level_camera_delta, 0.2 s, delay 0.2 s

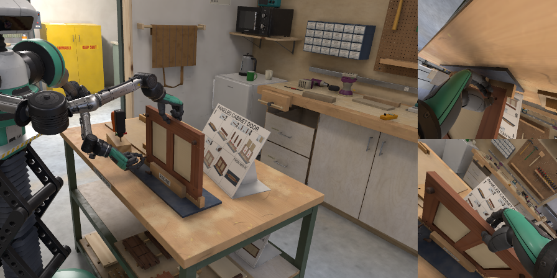R -123 420 1224, 10 99 10, 64 -14 75, 12, tips 21 44 119, 23 73 125, 3 69 124, -10 40 66, -21 39 60. L -263 634 1343, 80 1 60, -42 -70 57, 7, tips 14 -36 124, 24 -59 125, 6 -57 125, -10 -43 56, -22 -42 51. Base. Camera 700, 2 37 93, 100 -6 0

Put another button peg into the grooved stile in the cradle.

R500500500500500500488t501527483i499477493m502482492r500500500l500500499 L506496507496502505493t501491497i499506498m500503498r500501500l501501500 B500500500
